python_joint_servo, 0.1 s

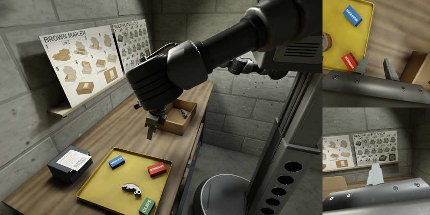R joints -26 18 -14 134 30 -11 -7, 432 -324 348, 98 -15 11, -16 -98 12, 0. L joints 64 31 -96 98 -68 -37 153, 490 215 116, 22 2 -97, 2 -100 -2, 43. Torso joints 929. Base. Camera 245 743 604, 30 -80 -52, -94 -33 -3
right.servo_j([-0.453, 0.313, -0.248, 2.347, 0.531, -0.190, -0.114])
right.gripper.move(0.000)
left.servo_j([1.118, 0.547, -1.674, 1.718, -1.188, -0.640, 2.665])
left.gripper.move(0.043)
torso.move(0.929)
base.move(0.000, 0.000, 0.000)

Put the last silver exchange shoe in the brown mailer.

right.servo_j([-0.453, 0.313, -0.247, 2.348, 0.531, -0.192, -0.113])
left.servo_j([1.094, 0.701, -1.676, 1.696, -1.075, -0.574, 2.510])
